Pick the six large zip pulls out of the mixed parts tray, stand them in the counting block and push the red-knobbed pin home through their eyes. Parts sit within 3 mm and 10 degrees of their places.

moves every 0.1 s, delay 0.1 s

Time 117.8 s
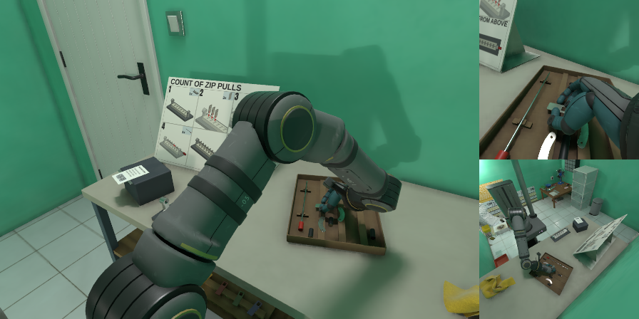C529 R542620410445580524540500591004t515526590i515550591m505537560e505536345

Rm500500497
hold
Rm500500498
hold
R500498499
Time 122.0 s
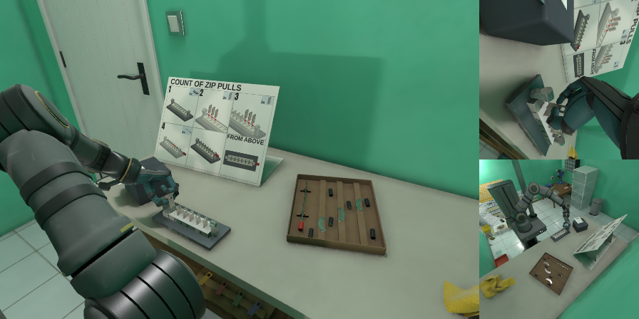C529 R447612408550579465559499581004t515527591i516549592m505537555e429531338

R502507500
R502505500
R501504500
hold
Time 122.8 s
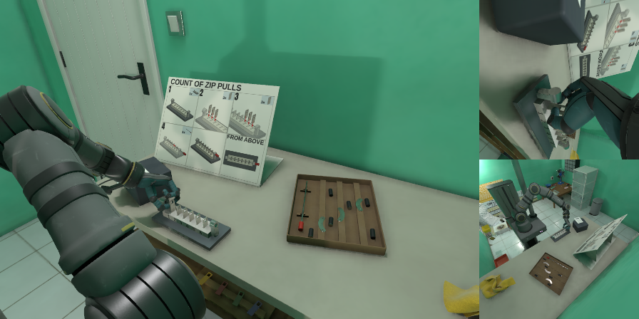C529 R448615408549579464557502582004t515526591i516550592m505537555e429531340

R501504500
R501504500
R501503500
hold
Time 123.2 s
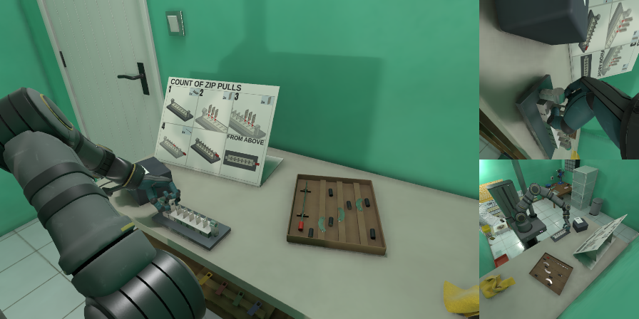C529 R448617408549579464557502582004t515526591i516550592m505537555e428532340

hold
hold
R501499500t500502499i500498499
R501498500t500499500i500499500
R501495500i500501500
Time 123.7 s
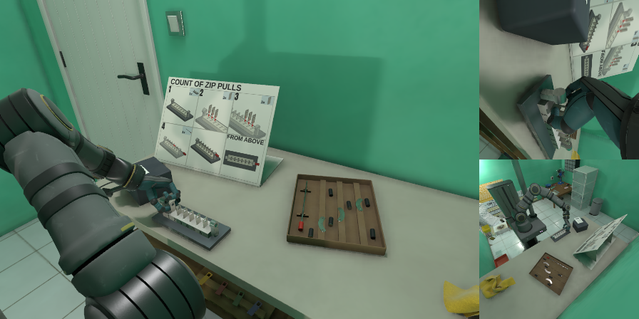C529 R448617408549579464557502582004t515526591i515550592m505537555e428532340

R501492500t500498500i500502500
R502488499t500497500i500503500
R502484499t499496500i499506500m500499503
R501483500t499497500m500500505
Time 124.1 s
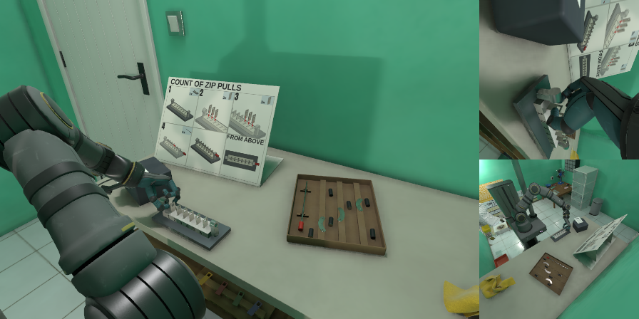C529 R448614408549579464557502582008t515524591i515552592m505537555e430530339

R501485500t499499500m500499506
R501490500
Rm500500503
hold
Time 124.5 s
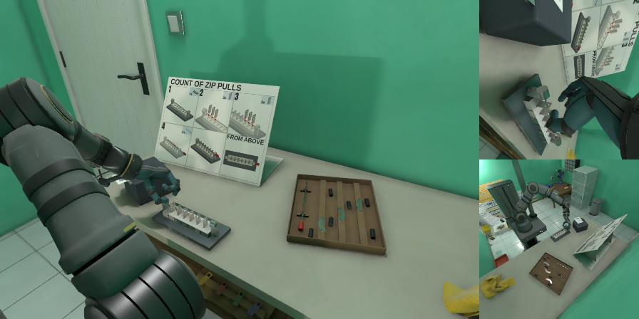C529 R448609408549580464557502582011t514522591i515556592m505536561e431528338

hold
hold
Rt500498503i499504504m500500503
Rt500489511i499514512m499504519
Rt500478514i501526513m498523537
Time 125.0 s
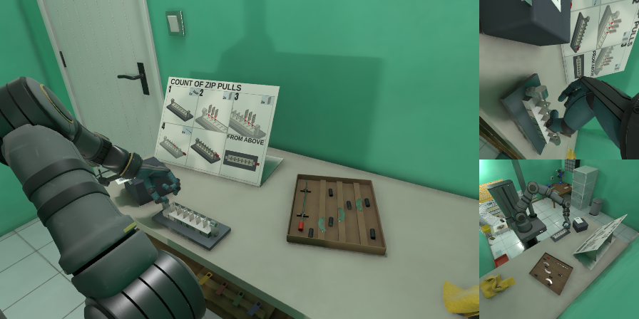C529 R448609408549579464557502582016t514520594i514561597m505536567e431528338

Rt501471509i502526508m498544538
Rt500477503i504519501m499545525
Rt498487499
Rt498494499m500518501
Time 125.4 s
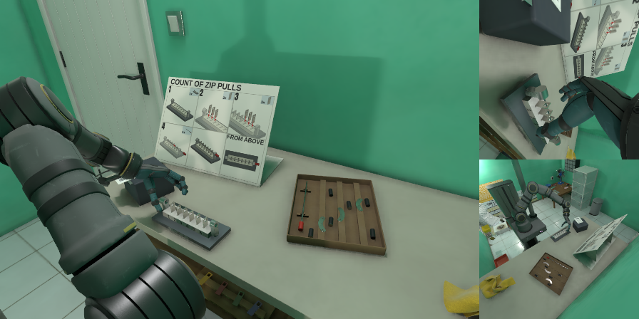C529 R448609408549579464557502582079t514492604i517588605m503581605e431528338

hold
Ri501501500
hold
R503494499501503501500t500509501i500492501m500495500
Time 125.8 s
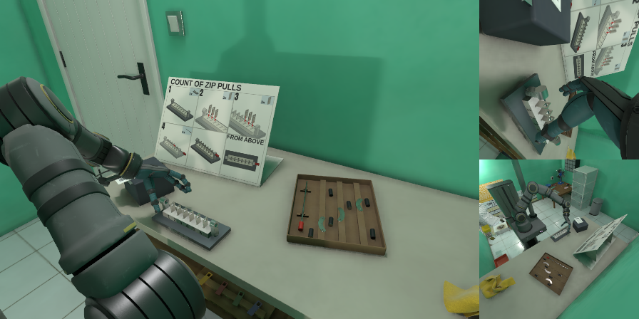C529 R448609408549579464557502582080t513490603i518589604m503589605e431528338

R508484497503508502500t500515501i500488501m500489500
R519470494507514502500t500515501i500488501m500489500
R534458491511518499500t500512500i500489500m500489500
R549457489515520496500t500512500i500488500m500488500
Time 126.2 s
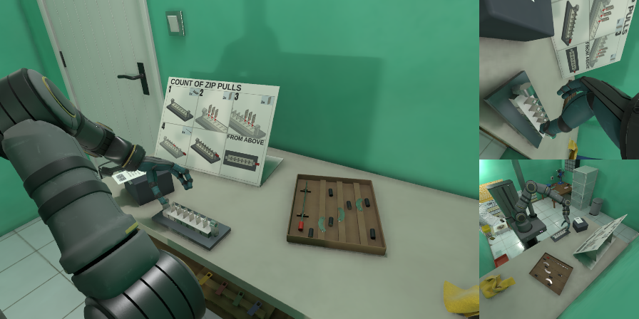C529 R452602407543583463566499575062t513503605i518577605m503579605e433526337

R563467486518523495500t500513500i500489500m500488500
R570481484521525496500t500513500i500489500m500488500e516485487
R573491482522527501500t500511500i500488500m500488500e518487490
R573498481522529506500t500509500i500489500m500487500
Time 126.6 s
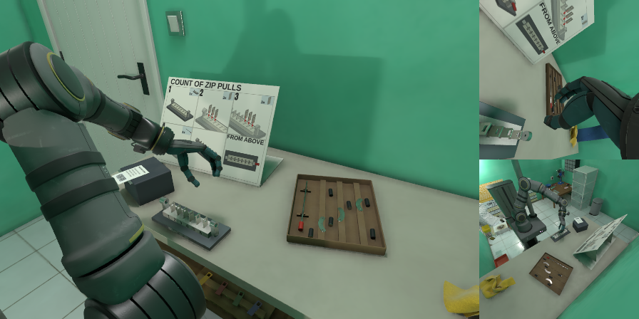C529 R478591403534590474587480545031t513519605i518562606m503564606e442517330

R574501480522530510500t500501499i500498499m500498499
R574505480520530511500t500506499i500495499m500497499
R573511479519529510500t500502500i500498500m500497500
R569520481516527508500t500502500i500497500m500497500
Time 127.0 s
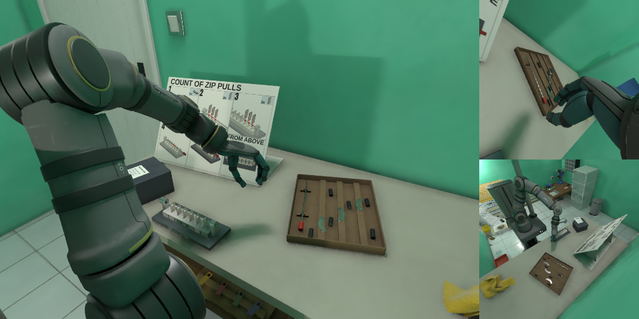C529 R504593397513599490599487504019t513524604i518555605m503558605e451514331

R560530484514523504500t500505498i500495499m500496499
R548536488510518501500t500499500i501500500m500499500
R535538492507512500500t500503500i500498500m500499500
R523534495t500497502i500502501
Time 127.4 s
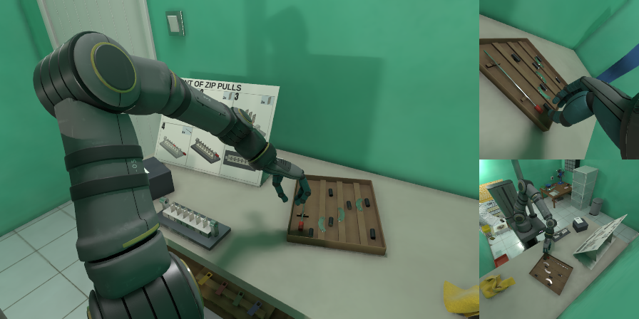C529 R523606393507600501597493477015t513526604i518553605m503555605e454519342

R513528497502502500500t500501500i500499500
R506519498t500498500i500501500
R503510499500500499500t500499500
R501504500
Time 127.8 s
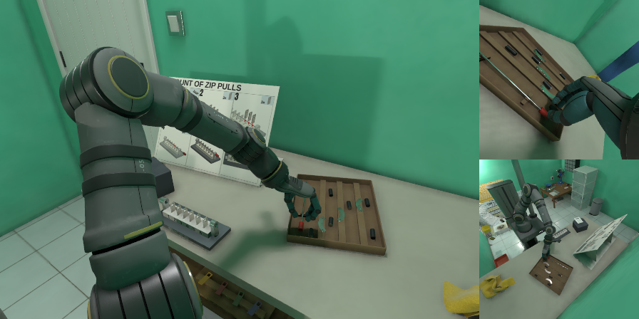C529 R527614393508600502597493475016t513525604i518553605m503555605e454523348

hold
hold
R501500500
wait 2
R500507500
R500514501500501501500
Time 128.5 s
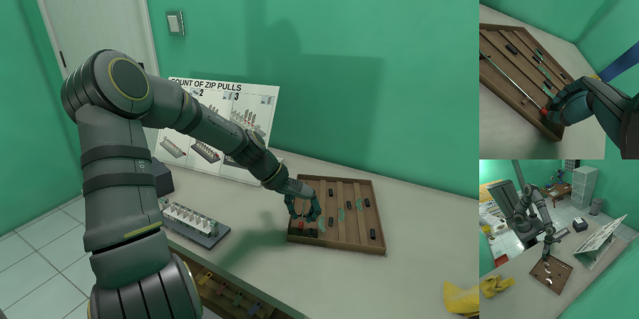C529 R527614393508600502597493476017t513524604i518554605m503555605e454524348

R500518500
R501515500
R501511500
R501507500
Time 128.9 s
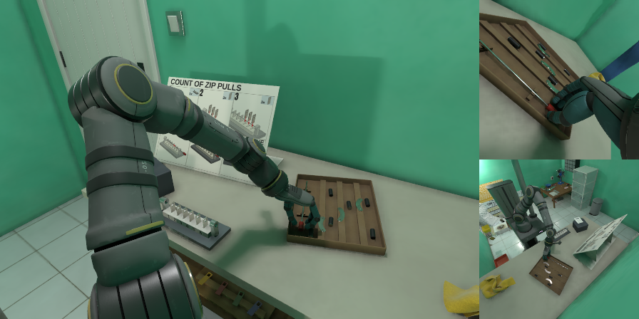C529 R526620393507600502597493475017t513525604i518554605m503555605e454527352

R500505500
Rm500501501
hold
Rt500497500
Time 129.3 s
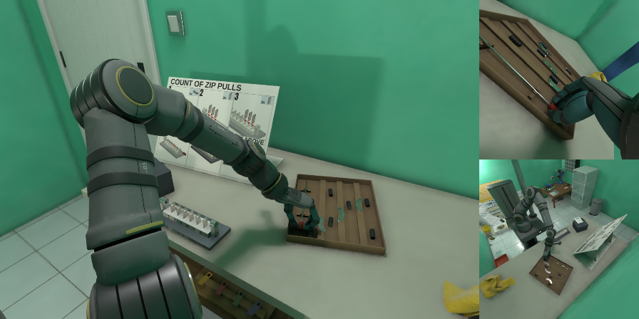C529 R526621393507600502597494475014t513527604i518554605m503553604e454527352

Rm500502501
Rt500500501i500498500m500498501
Rt500502501i500496500m500496500
Ri500496500m500495500
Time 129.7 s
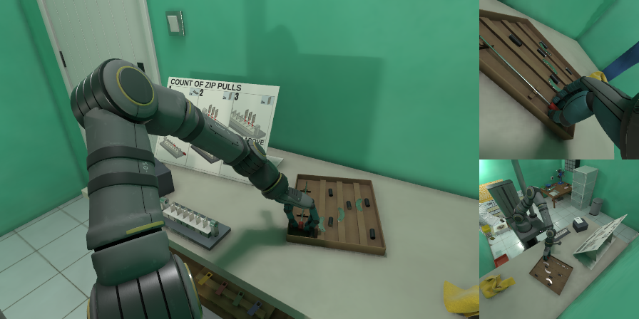C529 R526621393507600503597494475014t513527604i518554605m503553605e454527352

R501503499t500504500i500496500m500496500
Rt500504498i500498499m500499499
Rt501515494i499491496m500496497
Rt503525488i499485493m500492495
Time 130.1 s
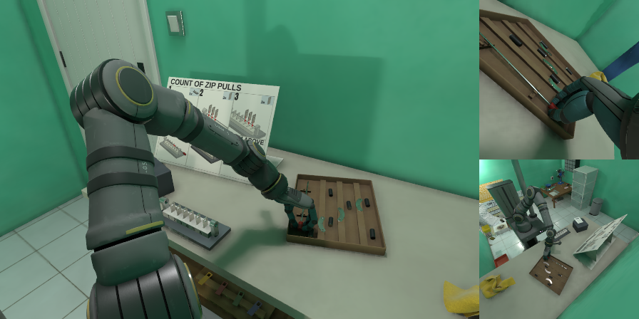C529 R526621393507600503597494475009t513528604i518550605m503550605e454527352

Rt503527487i499484493
R501501499m501492497
R502498499
R502494499
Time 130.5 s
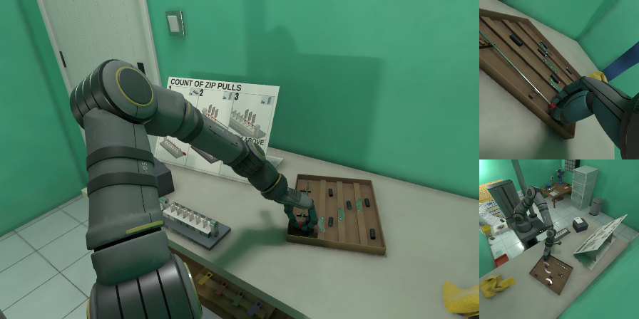C529 R526621393507600502597493475005t513531603i518549604m503549604e453528352

R502488499t503525488m500491496
R501483500
R500481500
R500481500
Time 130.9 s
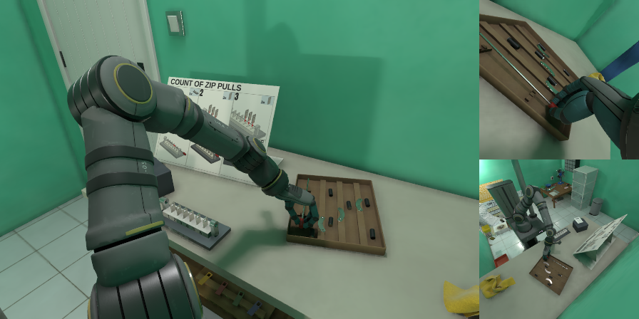C529 R527617393507600502597493475005t513531603i518549605m503549605e454525349

R501484499
R501488499
R501492500
hold
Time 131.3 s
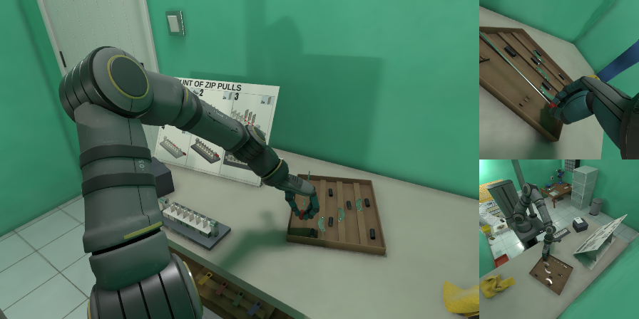C529 R526611393507600502597493475005t513531603i518549605m503549605e454522346

R501498500
hold
hold
R501492499501496502500
R501485497501492504500
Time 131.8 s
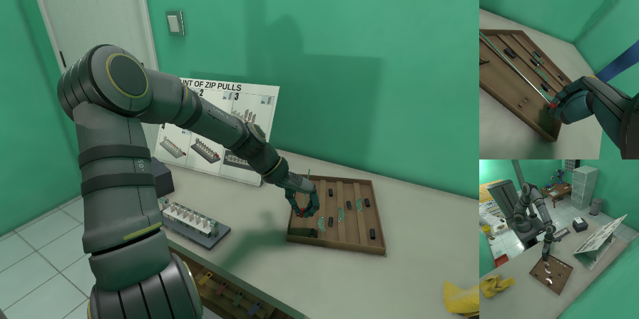C529 R526610393507600502597493475005t513531603i518549605m503549605e455522345

R502483495502486507500
R502486494501483509500
R502489491500480511500
R500491489500479511500
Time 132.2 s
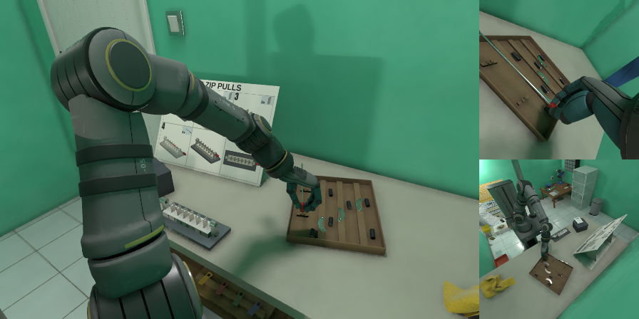C529 R527605392497600504600503493005t513531603i518549605m503549605e462514335

R499493485499479511500
R498495482498480511500
R498497479497480511500
R497498477497480511500
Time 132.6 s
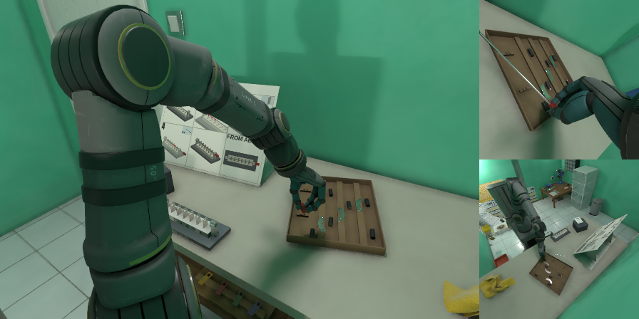C529 R526603386483599499597517519005t513531603i518549605m503549605e469510324

R496500476497480511500
R496501476496480511500
R496503476495480510500
R496505475494480510500
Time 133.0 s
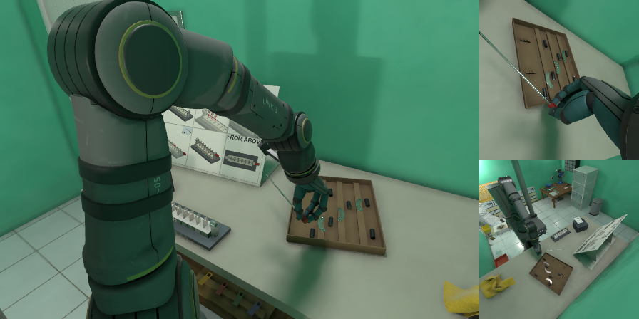C529 R524603376471595488586531541005t513531603i518549605m503549605e473509318

R496507475494479510500
R496508475494479510500t502524489i498483493m501490495
R496511476493479509500
R497513476492480509500
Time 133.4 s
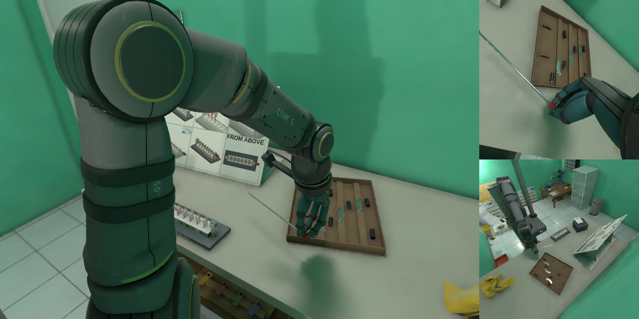C529 R522605367465590472568544558005t513532603i515550605m503549605e474509319

R497515479492481508500
R497515483493483506500t503519490i503487494m500495498
R495513491495488504500t503518490
R493510497497493502500t499492504i502502502m500505504
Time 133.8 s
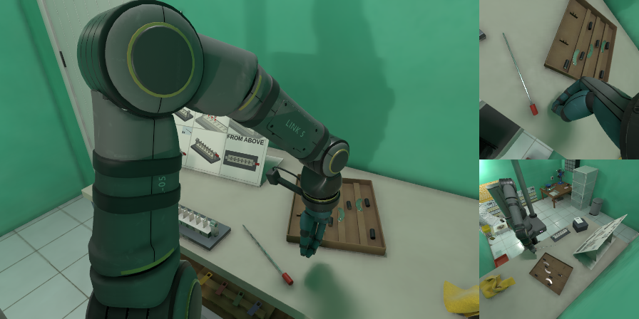C529 R522610359466584457550555567000t513540601i516546604m504543602e475510323

R493506501t500494503i496502501m500504503
Rt499485506i497507503m500505503
R499501501
hold
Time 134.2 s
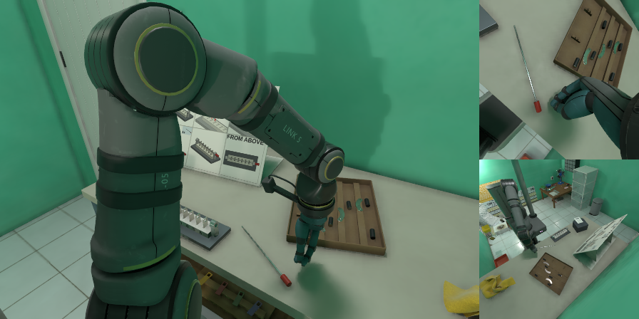C529 R519612358467582453545557568000t512543600i518546605m504543603e475511325

hold
hold
hold
B496500500
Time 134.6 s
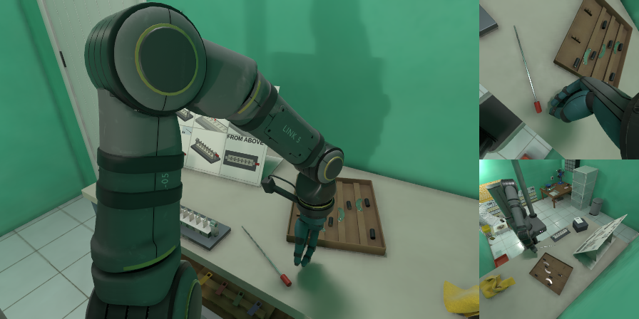C529 R519612359467582453545557568002t513532604i518547605m504547605e475511325

B484500500
B468500499
B454500499
B447500499
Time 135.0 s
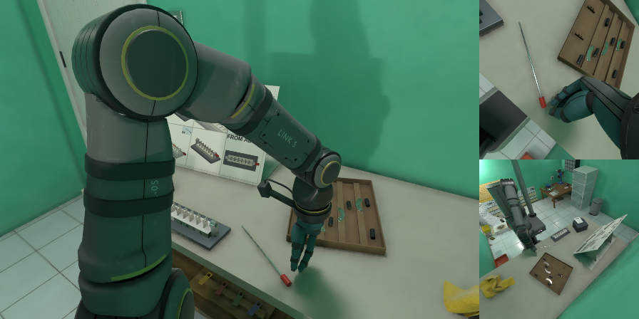C529 R516613354467582453545558568003t513532604i518547605m504547605e471511320

B447500499
B453500499
B465500500
B482500500
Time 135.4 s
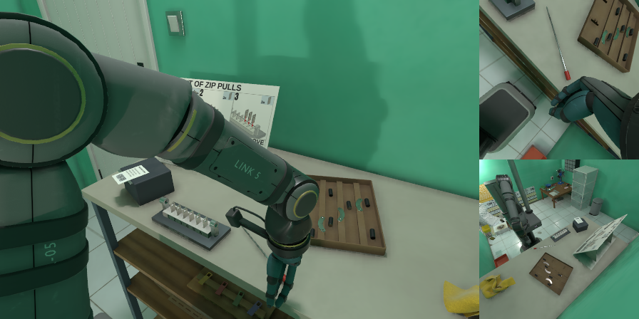C529 R502612333467582453546557568003t513532604i518547605m504547605e457511299

hold
hold
hold
hold
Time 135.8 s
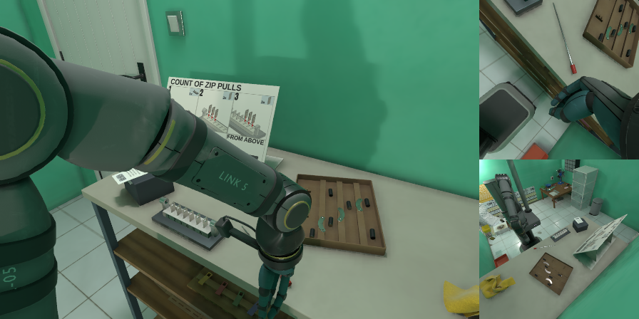C529 R501613332467582453546557568003t513532604i518547605m504547605e457511298

hold
hold
R501498502503504496500t500495500i500504500m500505500
R503497505506508492500t500493500i500507500m500507500
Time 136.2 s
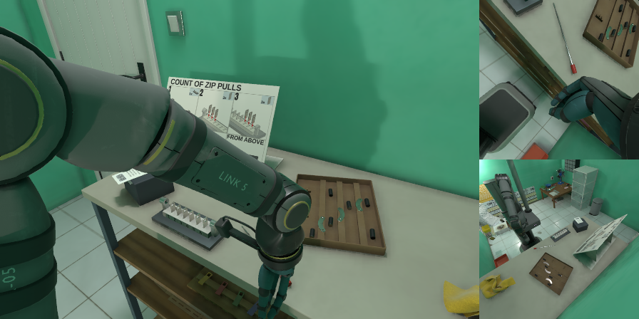C529 R501612332467583454547556568004t513531604i518548605m504548605e457510298

R506496511509512487500
R510497517511514484500
R514498524513515483500
R516498529513515484500
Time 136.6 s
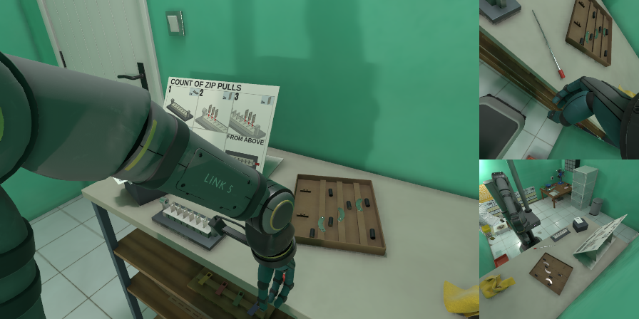C529 R504612338477593471567536565016t512525604i518554605m504554605e455509291

R516499530511514485500
R514500528510513487500
R512501524509511488500
R510502520508510489500
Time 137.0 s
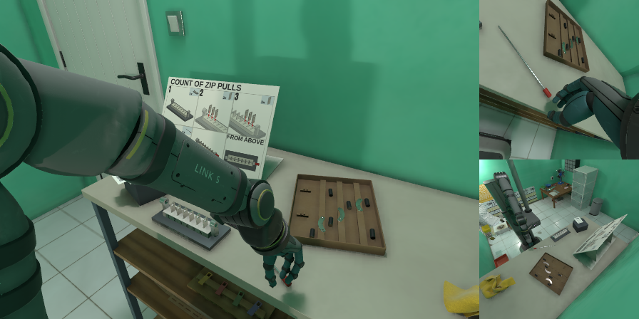C529 R509612349490599487582516555016t513525604i518554605m504554605e453510296

R509504516507509490500
R507505513507508491500
R506507509505506494500
R503508506
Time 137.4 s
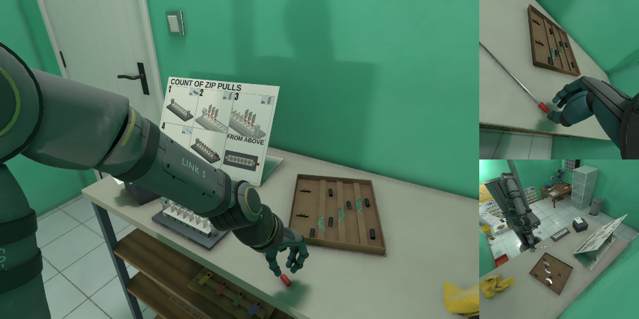C529 R512613355500600497588502548016t513525604i518554605m504554605e446512305

R503507502501501499500
hold
R501502500
hold
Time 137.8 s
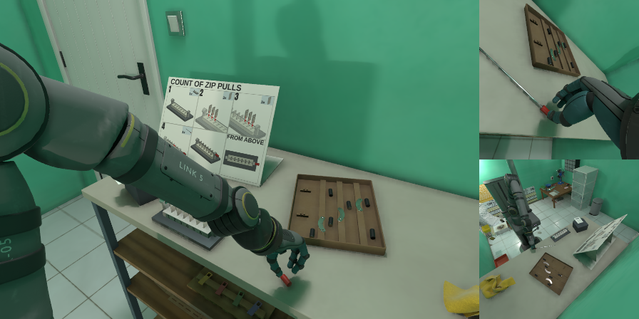C529 R513615355501600498588500547016t513525604i518554605m504554605e446514308

hold
hold
R501507500
R501513500500501499500
R501516500
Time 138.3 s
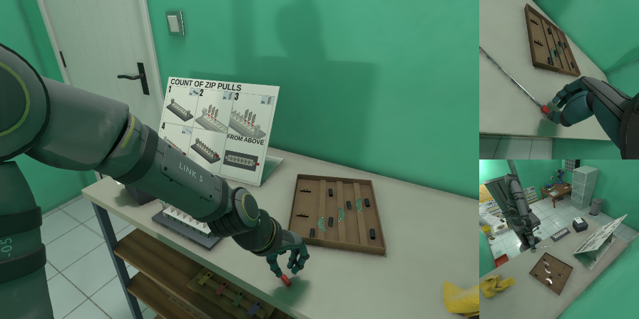C529 R513616355501600498588500547016t513525604i518554605m504554605e446514308

R501514500
R501511500
R500508500
hold
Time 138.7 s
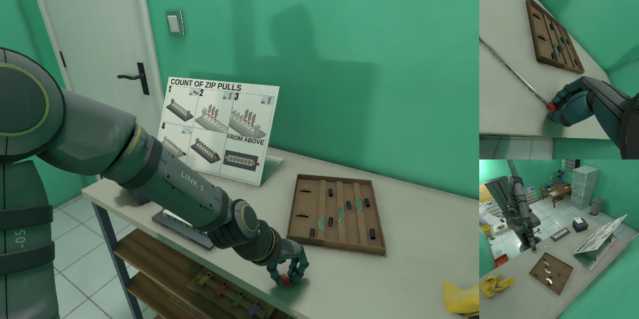C529 R513622356502600498589500546016t513525604i518554605m504554605e445517315

hold
hold
Rt500503500i500496500m500495500
hold
Ri500495500
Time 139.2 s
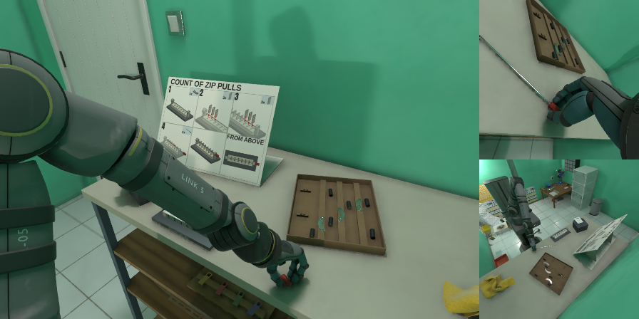C529 R513622356502600498589499546014t513526604i518554605m504552605e445517315

R500502499500500501500t500499500i500498500m500500499
Rt501505498i499495498m500499499
Rt501512497i499492497m500497499
R500499499t502515495i499489496m500495498
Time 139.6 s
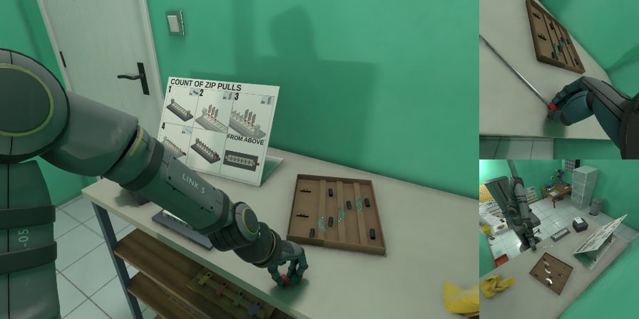C529 R513622356501600498589499546010t513528603i518551605m504550605e445517315

R500495499t501513496m500495498
R500490500m500494498
R500486500
R501484500t501513495
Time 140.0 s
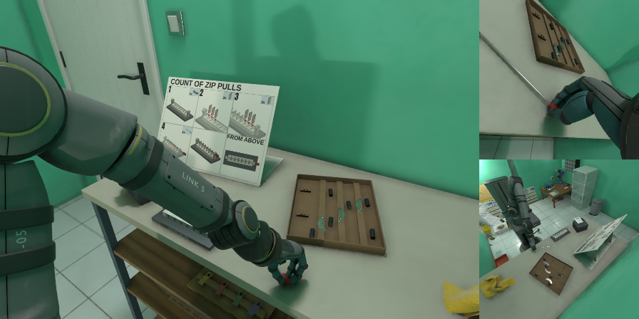C529 R513620356501600498589500546007t513530604i518549605m503549605e445516312

R501483500
R501485500
R500487500
R500491500
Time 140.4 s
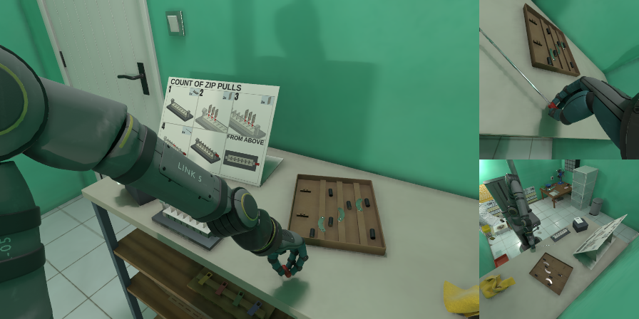C529 R513614355501600498589500546006t513530603i518549605m503549605e445513307

hold
R501498500
R501499500
hold
hold
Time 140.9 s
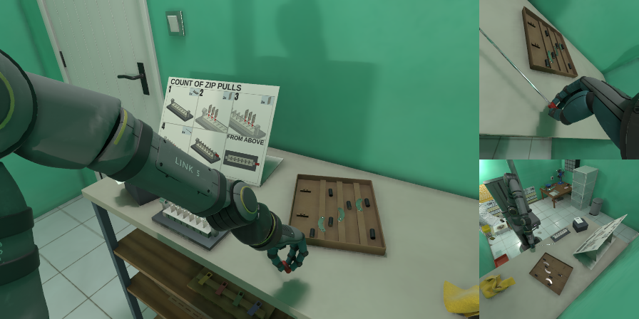C529 R513612355501600498589500546006t513530603i518549605m503549605e445513305

hold
R502500500501497499500
R503500500502494498500
R504500500503491497500
R505500500503489496500
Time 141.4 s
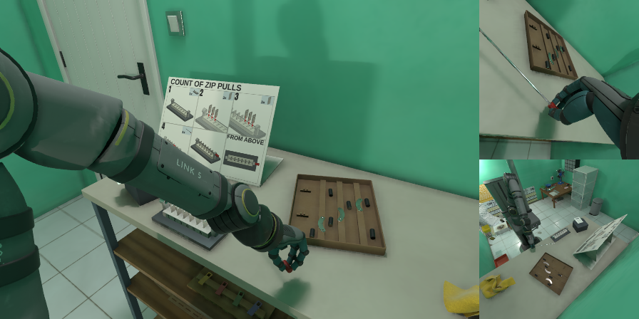C529 R513612356503600500586498550006t513530603i518549605m503549605e445513305

R506500500504488495500
R507500500504487495500
R507500499504487495500t500512496m501494497
R507499499504486495500
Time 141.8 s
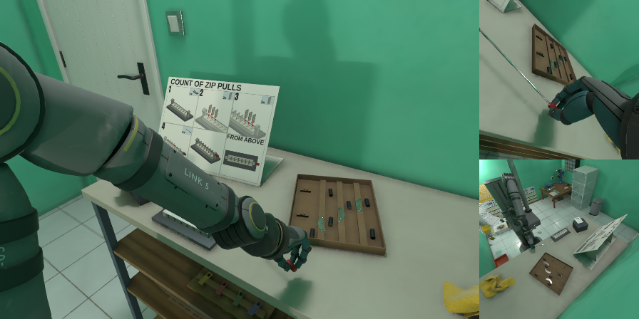C529 R516612356509599506576489564006t513530603i518549605m503549605e449512304

R507500499505486495500
R507500500505486496500
R506500500504487496500t500513495i500493498
R505500500504488496500
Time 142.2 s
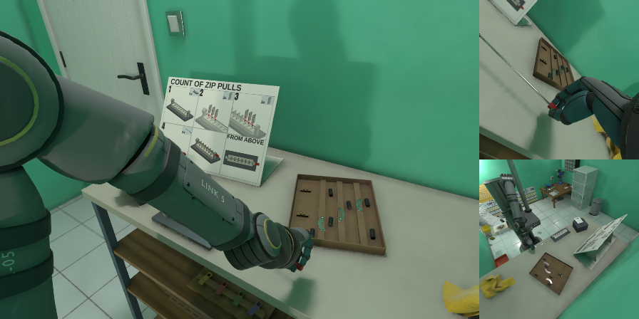C529 R518612356513598514562481576006t513529604i518549605m504549605e453512304

R504500500503490496500
R504500500503492497500
hold
R502500499501497500500
